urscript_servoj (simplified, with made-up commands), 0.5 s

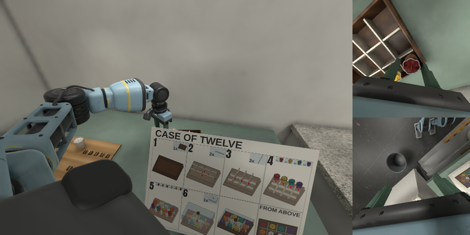R joints 119 74 -83 137 102 -97 64, 330 -303 189, 0 1 -100, 0 100 1, 110. L joints 104 65 -90 80 88 -82 11, 521 485 57, 1 -1 -100, 7 100 -1, 55. Torso joints 445. Base. Head 42 35. Camera 157 59 525, 61 55 -57, 67 -74 0
right: servoj([2.0830, 1.2935, -1.4530, 2.3914, 1.7757, -1.7009, 1.1122])
right: rq_move(0)
left: servoj([1.8228, 1.1291, -1.5789, 1.4006, 1.5406, -1.4265, 0.2006])
left: rq_move(127)
set_torso([0.445])
set_base([0.000, 0.000, 0.0000])
set_head([0.7338, 0.6096])

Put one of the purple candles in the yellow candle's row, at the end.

right: servoj([2.0823, 1.2925, -1.4539, 2.3923, 1.7750, -1.7003, 1.1139])
left: servoj([1.9424, 1.3092, -1.5704, 1.5577, 1.5717, -1.5493, 0.1431])
set_base([0.000, 0.000, 0.0001])
